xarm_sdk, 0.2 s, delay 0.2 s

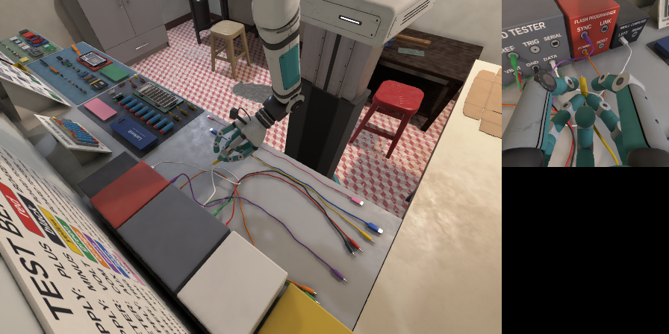R 470 1 121, 79 -26 -55, -61 -42 -67, 23, tips 0 -29 147, 26 -9 146, 6 6 146, 12 -17 93, -8 -3 146. Base. Camera 717 393 669, -40 -44 -80, -72 70 -3
arm.set_servo_cartesian([469.6, 1.4, 121.4, -129.5, -29.6, -86.1])
arm.set_gripper_position(123)
arm.move_thumb(0.0, -28.7, 146.7)
arm.move_index(26.4, -9.2, 146.2)
arm.move_middle(5.5, 6.3, 146.4)
arm.move_ring(12.4, -17.3, 93.0)
arm.move_little(-7.8, -3.2, 146.3)
base.move(0.0, 0.0, 0.0)

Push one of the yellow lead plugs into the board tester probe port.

arm.set_servo_cartesian([485.3, 87.2, 122.4, -127.6, -30.2, -72.3])
arm.set_gripper_position(114)
arm.move_thumb(0.0, -28.8, 146.7)
arm.move_index(26.6, -9.1, 146.4)
arm.move_middle(4.0, 4.2, 144.9)
arm.move_ring(12.3, -17.3, 93.2)
arm.move_little(-5.5, -2.3, 144.8)
base.move(0.1, 0.0, 0.0)
